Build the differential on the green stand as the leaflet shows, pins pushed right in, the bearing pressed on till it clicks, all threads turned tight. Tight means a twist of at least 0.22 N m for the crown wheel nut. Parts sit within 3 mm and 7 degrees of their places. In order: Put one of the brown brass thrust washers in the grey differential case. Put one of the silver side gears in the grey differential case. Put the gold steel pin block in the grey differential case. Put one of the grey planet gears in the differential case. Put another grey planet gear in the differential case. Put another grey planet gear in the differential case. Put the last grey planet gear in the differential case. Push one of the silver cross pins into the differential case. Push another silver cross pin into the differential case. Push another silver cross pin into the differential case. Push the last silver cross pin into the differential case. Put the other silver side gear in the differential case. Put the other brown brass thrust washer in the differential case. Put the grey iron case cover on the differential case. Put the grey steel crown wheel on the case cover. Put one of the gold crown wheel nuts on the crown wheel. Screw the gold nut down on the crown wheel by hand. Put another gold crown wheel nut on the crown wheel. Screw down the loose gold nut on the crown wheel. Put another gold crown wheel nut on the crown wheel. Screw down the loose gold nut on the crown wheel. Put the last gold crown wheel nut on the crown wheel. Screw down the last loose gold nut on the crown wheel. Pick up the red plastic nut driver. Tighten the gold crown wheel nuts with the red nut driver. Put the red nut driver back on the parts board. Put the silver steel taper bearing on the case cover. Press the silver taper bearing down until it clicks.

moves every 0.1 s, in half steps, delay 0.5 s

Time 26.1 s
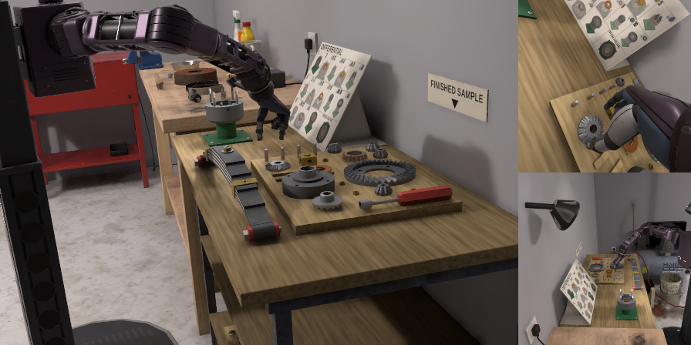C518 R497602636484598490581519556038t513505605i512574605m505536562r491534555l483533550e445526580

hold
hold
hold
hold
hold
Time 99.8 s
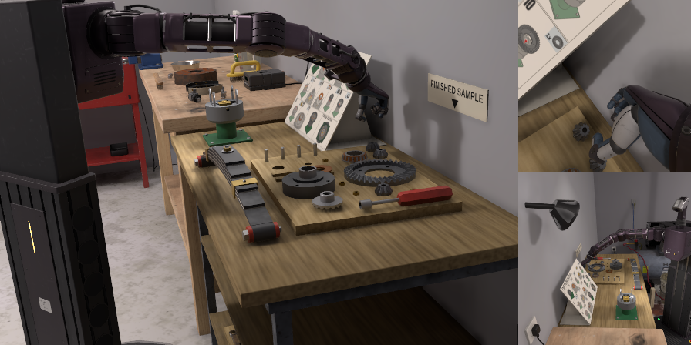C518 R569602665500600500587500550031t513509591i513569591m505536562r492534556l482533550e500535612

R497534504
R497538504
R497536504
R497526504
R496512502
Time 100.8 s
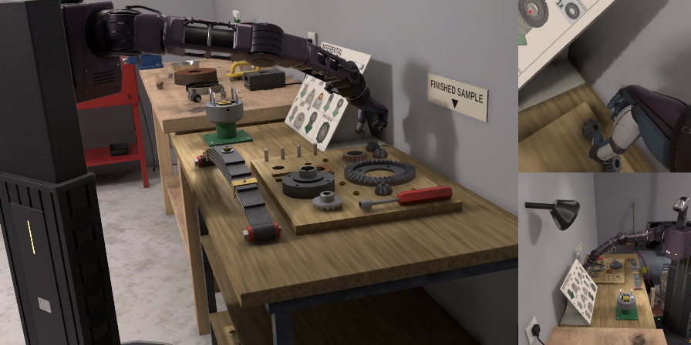C518 R569612666500600500587500550031t513509591i513569591m505536562r492534556l482533550e499541617

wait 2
R498510496500508500500
R499524494500518500500
R498532492500520500500
R497532495500518500500
R496530495
R495528498500504500500
R497524499
R498520501
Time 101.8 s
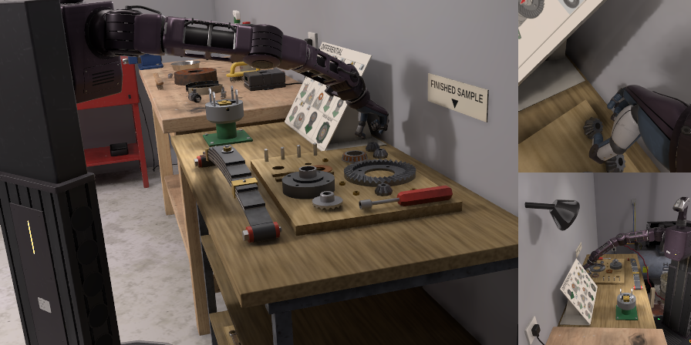C518 R569615665500600500590500543031t513509591i513569591m505536562r492534556l482533550e499544619

R496512500
Rt500504500i500495500
Rt500505500
Ri501495500
Rt501505500i501495500
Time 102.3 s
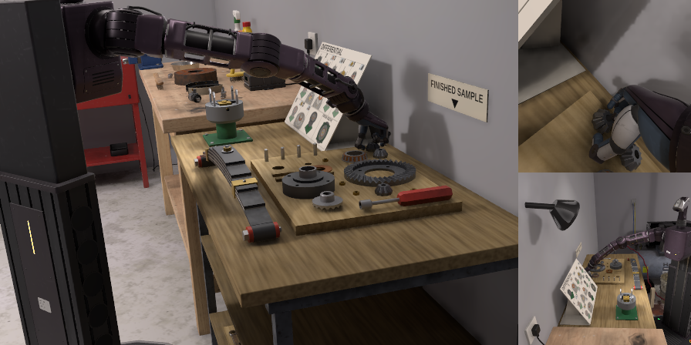C518 R569622664500600500593500537031t513509591i513569591m505536562r492534556l482533550e497548622

Rt501502500i501495500
Rt500498500i500495500
Ri500495500
Rt500501499i500498499
R494510501t501505499i501496498m500500501r500500498l500500499
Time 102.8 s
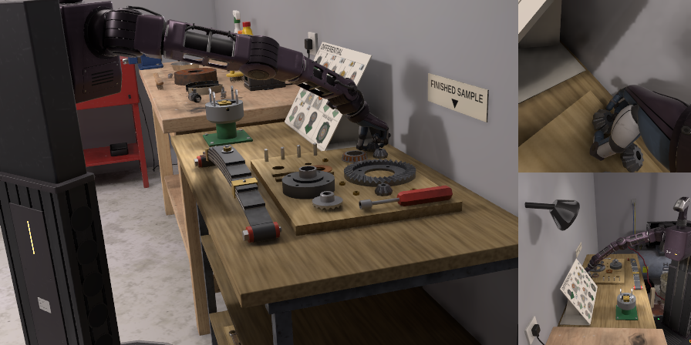C518 R570623664500600500593500537025t513513591i513564592m505537560r492534556l482533550e497549623

Rm500500499l500500498
Ri501496499r500500497
Rt500504499m500500499l500500498
Ri500495499m500500499r500500498l500500498
Rt500504499i501494498r500500498
Rt500504499i501493498m500500499r500500498l501501498
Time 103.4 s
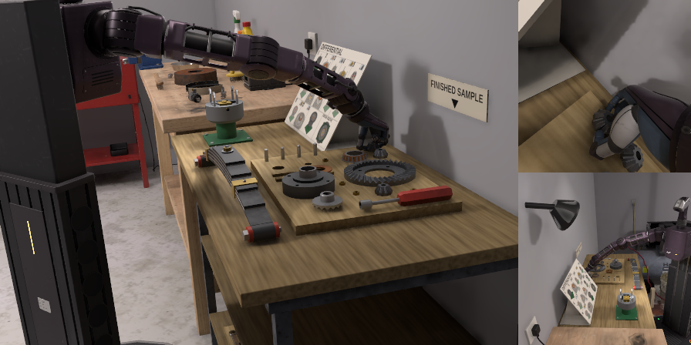C518 R570623664500600500593500537021t513514590i514560591m505537559r492534555l482533550e497549624

hold
R493504499500496500500t500505499i501492498m500500498r500500498l501501498
R488498497500492500500m500500498r500500498
R477498493500486500500t500504499i501493498m500500498l500500498
R466498490500480500500m500501498r500501498
R458498487500478500500e508472452
R456500488501478502500t500503499l500501499
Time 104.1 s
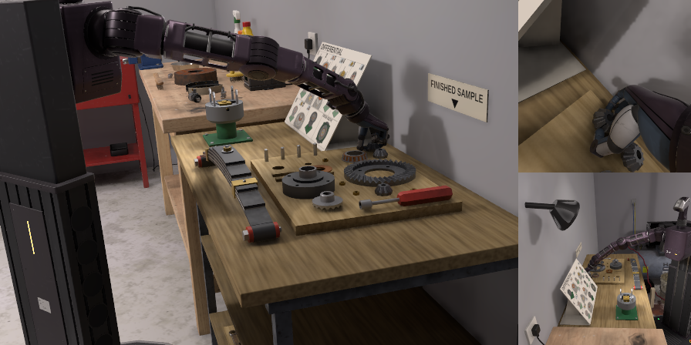C518 R570623664500600500593500537021t513515591i514560591m505537556r492534551l482534546e497549623

R464500489507480505500r499501499
R473502491515484513500
R483502493524492517500
R491500495527498520500r500501499
R496500497530500521500
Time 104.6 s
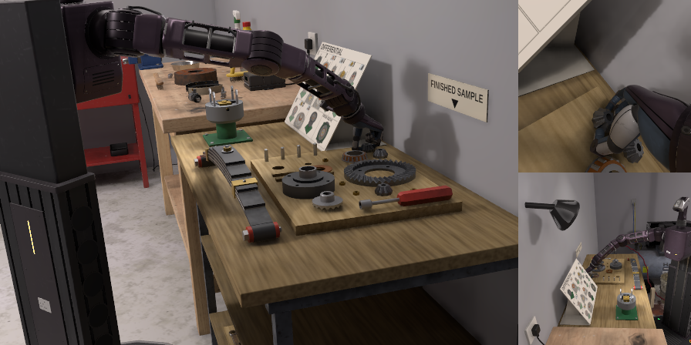C518 R563623662500600501587500550021t513516591i514561592m505538553r492535548l482534544e499543612

R497502499533500522500
R497500499532498520500
R497500499526498517500
R496494502506500504500
R493486503483500488500
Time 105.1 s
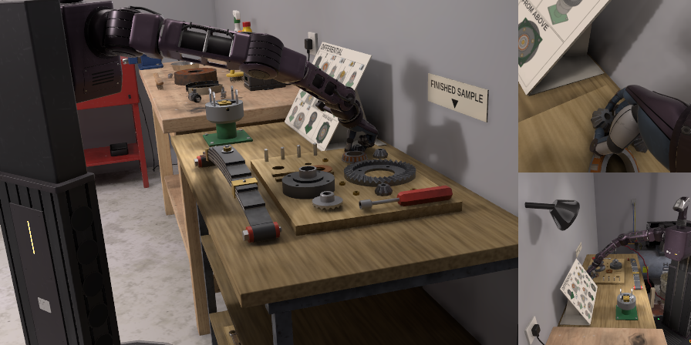C518 R559622661487598517582501557021t514516591i514561592m505538553r491536547l482535543e497549606

R494482505472500478500t498502499i500495499
R492484506469500477500m500499501r500500501
R492488506469500477500i501494498l500500501
R493490503469500477500t501504499i501494499
R493494503468500480500t501505499
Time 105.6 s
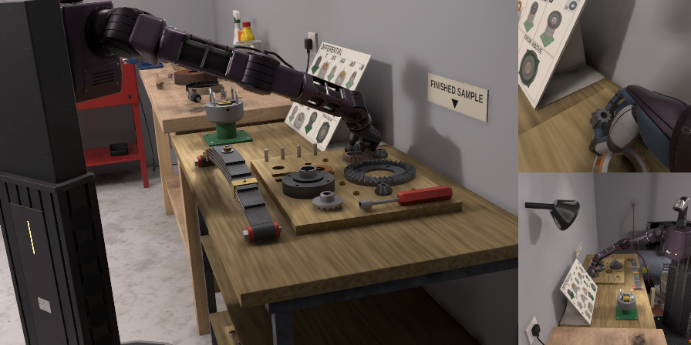C518 R559622662477592532582501557021t514516591i514560592m505538553r491536547l482535543e496553606

R493496503468500480500i500496499m500500499r500500499l500500499
R495496503467500478500i500497500
R497496504468500475500t501503500m500501500r500499500l501500500
R497498504468500475500t501503500i501496500m500500501r500500501
R497498504469500477500i501496499
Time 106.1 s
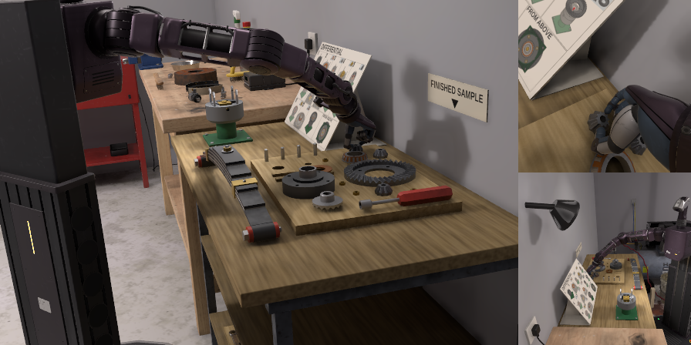C518 R558619662496600506582500558014t513519590i515554590m505537554r492536548l482535544e499541607

R495500504467500478500t500503499i501495498r500500501l500499501
R496502502467500478500m500500501
R495502503467500478500
R496502502467500478500
R496504502467500478500t501503499i501496499
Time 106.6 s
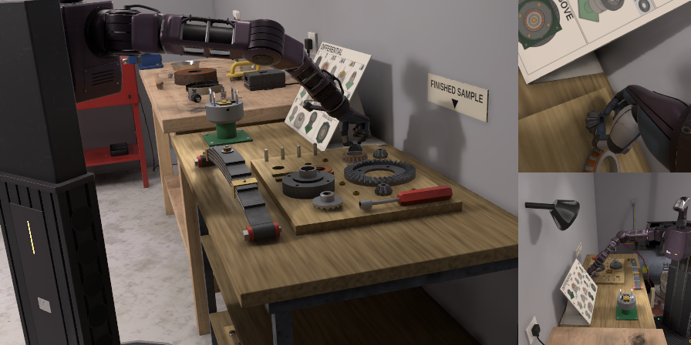C518 R558618662514597481582500558011t514522590i515553591m505538554r492535548l482535543e500539611

R496502502467500478500t501503500i500498501
R496502502467500478500
R496502500469500477500t501503500i500498501
R496502500473500480500t500503499i500498500
R498502501477500484500t500503499i500497500
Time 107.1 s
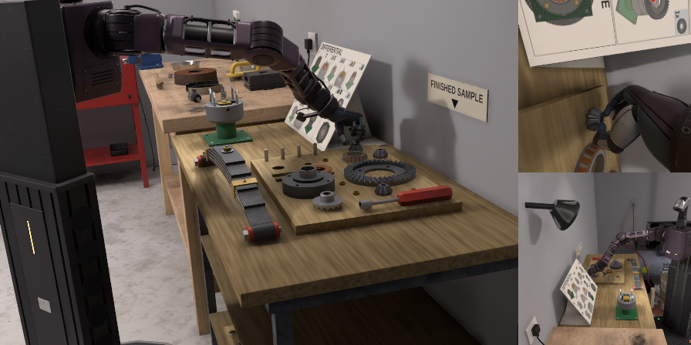C518 R558618662532584455582500558006t514525590i516549589m505537555r492535549l482534544e499541619

R497502499485500492500t500503499
Ri500497500
Rt500503500
Ri500497499
R497502499t501504499i501496498
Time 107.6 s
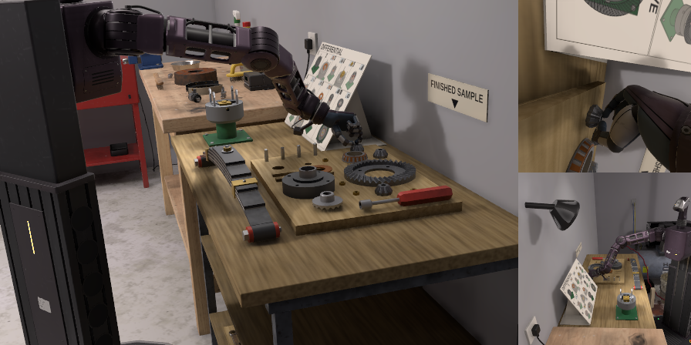C518 R558617662547559434581500558001t515528589i516546590m505537555r492535549l482534544e496546631

R496506502m500500499r500501499l500501499
R494510505t501504499m500500498
R491512509
R489514510r500500499
R488516512
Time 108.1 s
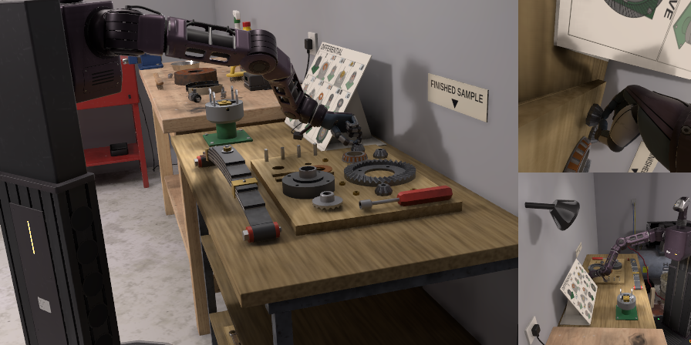C518 R558617662549555432581500558000t514530589i516544591m505537555r492535549l482534544e496547632

R488516512t501502499i501496498
R491516509499500503500t500501500i500499500
Rt500499500i500501500
Rt500497500i500503500
Rt500494500i500506500r500500501
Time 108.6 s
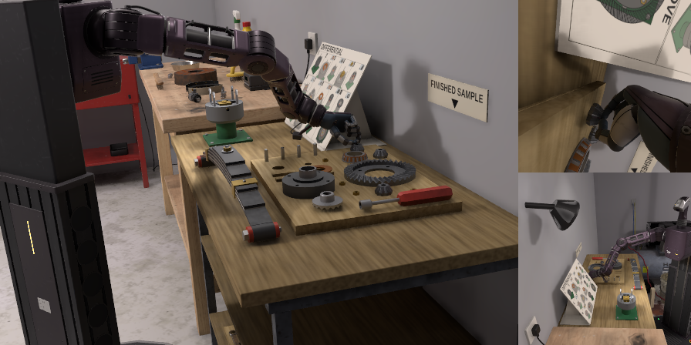C518 R557617663549555432582499558000t514531589i516545591m505537553r492536547l482535543e495548634

Rt499484501i498521501m500501503l501498502
Rt498483502i497529500m500500505r500498505l500499502
Rt498486502i496531500m500500506r500499503l500498505
Rt499492500i498524498m500500505l500499504
Ri499515499m500499504r500500502l500500503
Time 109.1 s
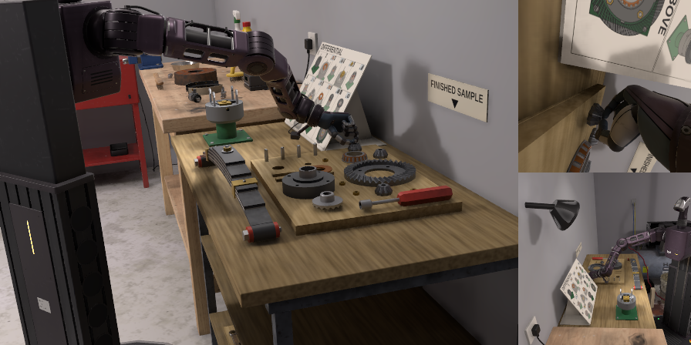C518 R556617664549555432582499558000t514529589i516546590m505537553r492536547l482535543e495548634

Ri499507500m500499503l501500501
Ri500502502m500499502l501500501
Ri500497502r500500502
Ri501494503m500500501l500500501
Ri501491503l500500501
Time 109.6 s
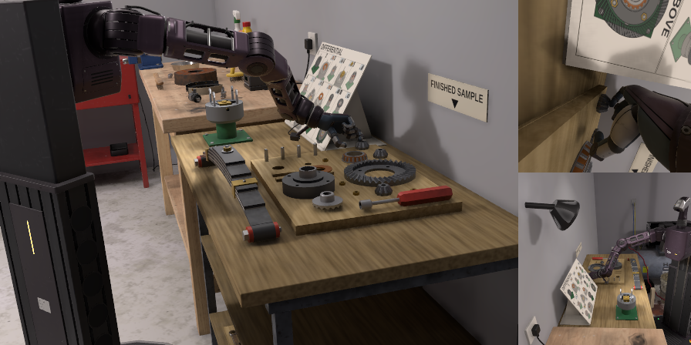C518 R556618665549555432582499558033t512511591i512576589m505537559r492535551l482533547e495549634

R497502499i501490503r500500502e500496504
R492492506i501489502e502488508
R486478513i501490501
R483462519i501491500
R481450520498498501500i500497499
R483438515497492504500i500501499
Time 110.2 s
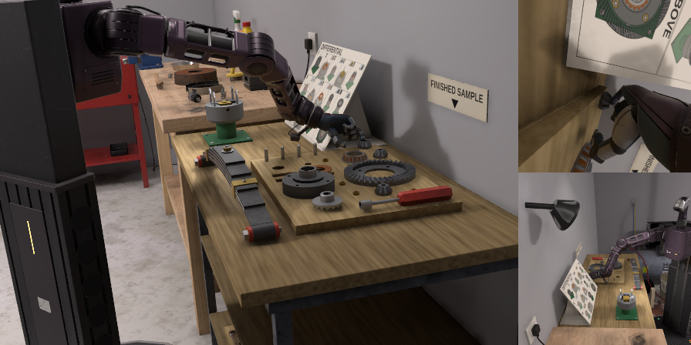C518 R556618665549555432582499558035t513510591i512578591m505536562r492534554l482533550e495548635

R487434506495484509500r500499500
R491440500494472516500
R490454494491460522500
R489472492490452525500
R489488492489450528500e507482426
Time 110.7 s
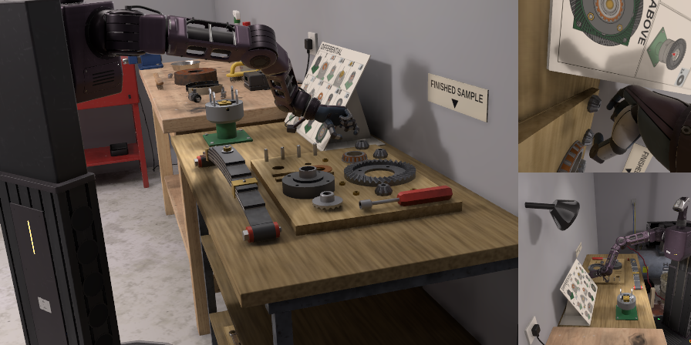C518 R553610669549555432581501559029t513510591i513567592m505536562r492534556l482533550e497541634

R490496494489450528500e503496432
R492498493488450526500e500496440
R493498490488450526500
R491496491489448528500
R492496493489448528500e497492466
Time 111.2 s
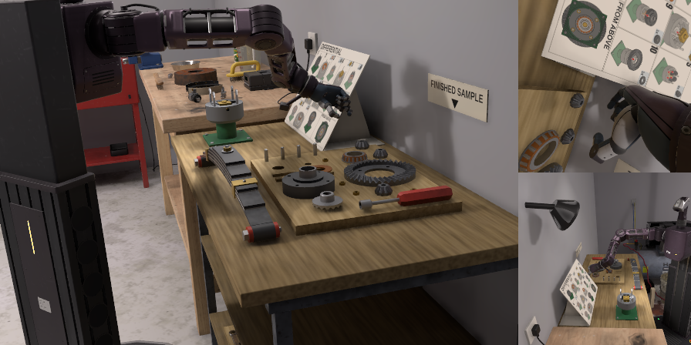C518 R551599669559560446557517581030t513510591i513569591m505536562r492533556l482533550e500531617

R493496495491450527500
R494500492488450526500
R494502492488450526500
R495514494490450525500
R494526496492454524500
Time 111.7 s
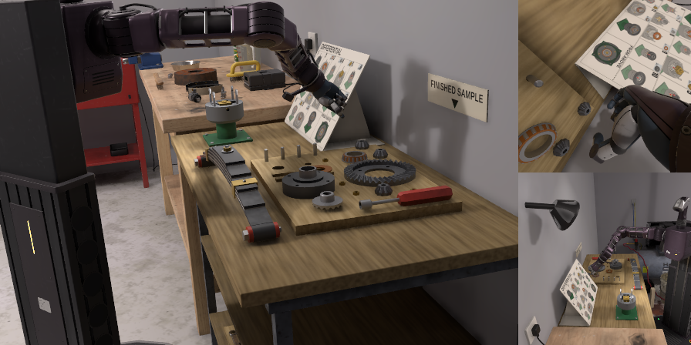C518 R550599667563570467510535593030t513510591i513569591m505536562r492533556l482533550e500528605

R493532499493464519500
R493530499494476512500
R495518498498488505500
hold
hold
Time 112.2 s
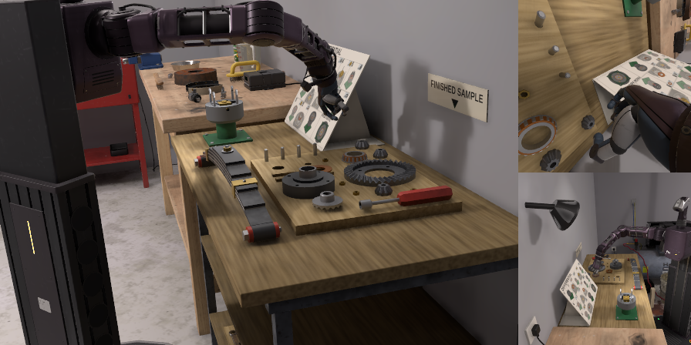C518 R549601666556582486462540583030t513510591i513569591m505536562r492533556l482533550e500530605

hold
hold
hold
hold
R496488500501508502500
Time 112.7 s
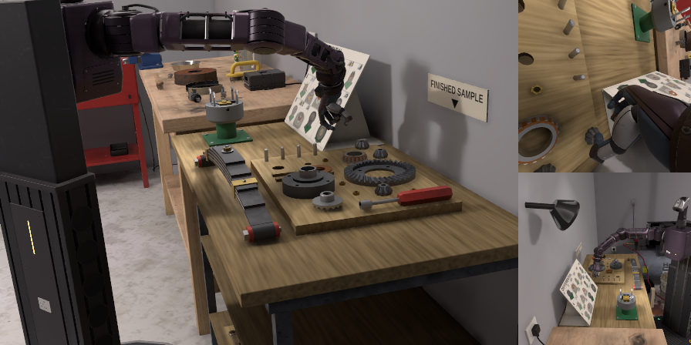C518 R548606666551585492447539575030t513510591i513569591m505536562r492533556l482533550e500533608

R492476502504518505500
R489462501510530506500
R487450500512540507500
R486442498513546509500
R485438501516546510500
R485438501516548510500e493474468
R484438499516548510500
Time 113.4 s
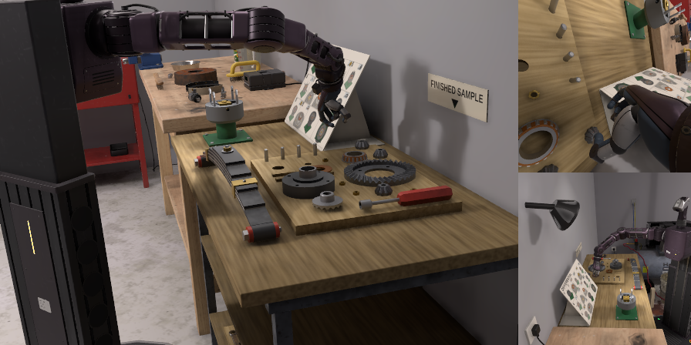C518 R547602666548587489455535582030t513510591i513569591m505536562r492533556l482533550e500531605

R484442499514546511500
R487448500514542511500
R489460501511532508500
R491472500507522505500
hold
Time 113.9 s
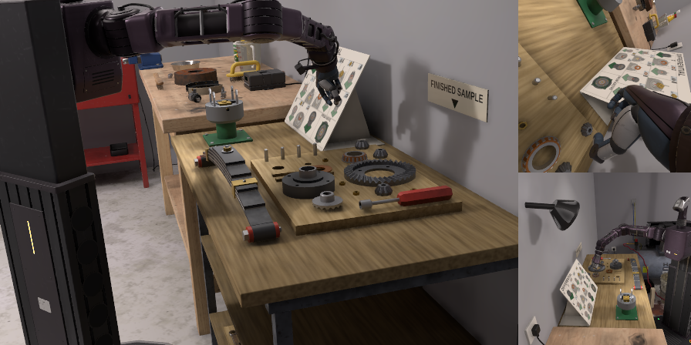C518 R544589666536592484487522597030t513510591i513569591m505536562r492533556l482533550e499526598

R496496502500504500500
hold
R498498501
B499500501
B494494505
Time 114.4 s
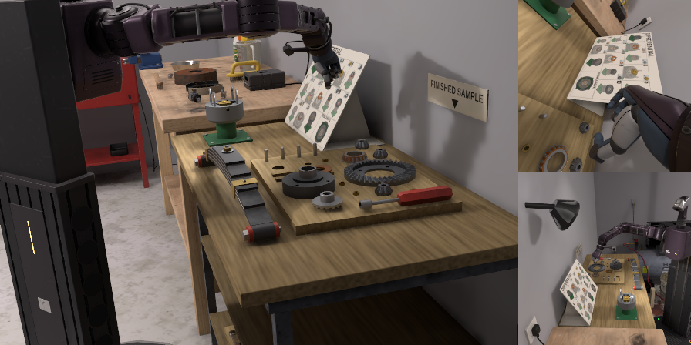C518 R541578666525596485514512598030t513510591i513569591m505536562r492533556l482533550e497523592

B485484514
B474472524
B466463531
B461457535
B459455537
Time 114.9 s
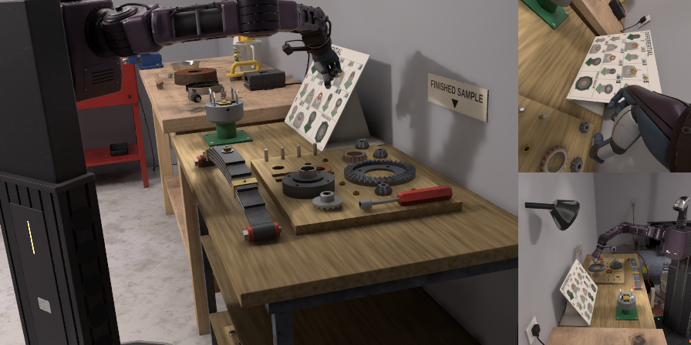C518 R541578666525596484515513598030t513510591i513569591m505536562r492533556l482533550e498523592

B462458535
B468465530
B477475522
B487487512
hold
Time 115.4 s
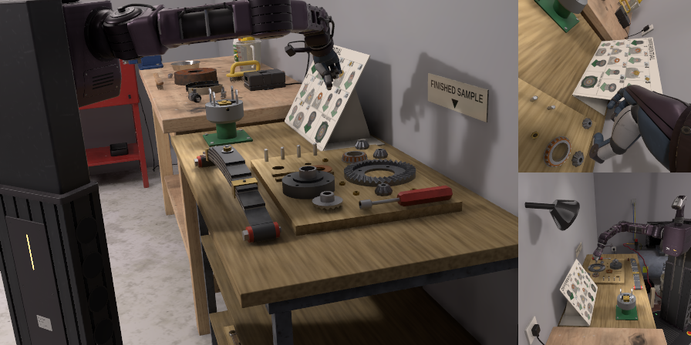C518 R541578657526596487504512599030t513510591i513569591m505536562r492533556l482533550e506523580

hold
hold
hold
hold
hold
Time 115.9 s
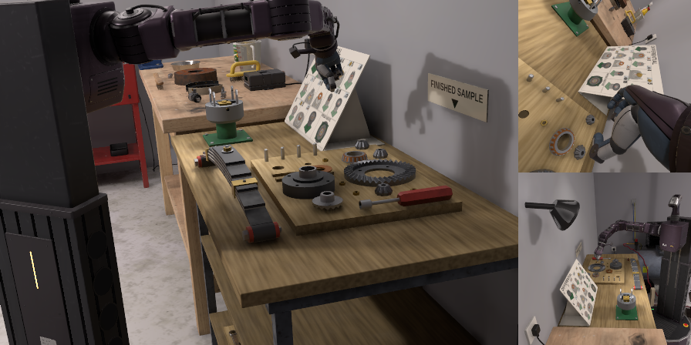C518 R541578653527596489497512599030t513510591i513569591m505536562r492533556l482533550e511523574

hold
hold
hold
hold
R497500499
